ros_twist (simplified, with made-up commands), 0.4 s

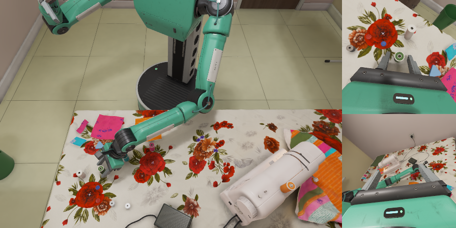R 533 -83 554, 38 88 -29, 81 -46 -36, 110. L 814 109 33, 57 -34 -75, -52 -86 0, 49. Camera 906 485 903, -48 -26 -84, -51 86 2

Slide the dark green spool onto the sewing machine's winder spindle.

right_twist: {linear: {x: 0.000, y: 0.000, z: 0.000}, angular: {x: 0.00, y: 0.00, z: 0.00}}
right_gripper: {position: 0.110}
left_twist: {linear: {x: 0.003, y: -0.001, z: -0.002}, angular: {x: 0.00, y: 0.00, z: 0.00}}
left_gripper: {position: 0.018}
